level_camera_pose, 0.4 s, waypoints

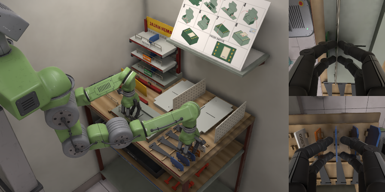R 132 1153 960, 0 100 -1, -74 0 -67, 13, tips 18 -14 146, 18 15 146, -18 14 146, -18 -14 147. L -137 1133 1197, 0 100 0, 73 0 68, 0, tips 18 8 146, 18 -8 146, -18 -8 146, -18 8 147. Base. Camera 2062, -4 64 77, 100 6 0
R533788490500600499426500433013t500500500i500500500m500500500r500500500 L466783549500600500573500568000t500500500i500500500m500500500r500500500 B500500500

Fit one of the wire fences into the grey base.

R533788490501600500425500433013i500501500 L466783549500600500574500567007t500504500i500496500m500496500r500504500
